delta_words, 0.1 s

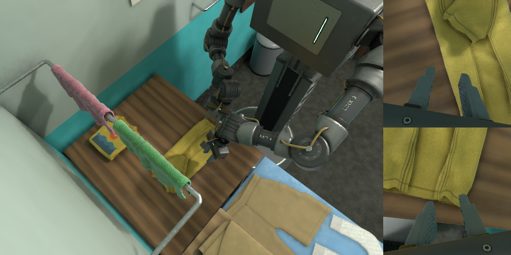R 74 1058 594, -30 95 -10, -92 -26 28, 34. L 48 1021 394, -35 92 -15, -29 4 96, 34. Base. Camera 1882, -2 89 46, 100 2 0

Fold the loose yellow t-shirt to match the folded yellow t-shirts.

R left 3 down 3 away 3 tipaway 3 ccw 7 tipleft 1 L right 14 away 14 tipnear 4 cw 7 tipright 2 B500500500
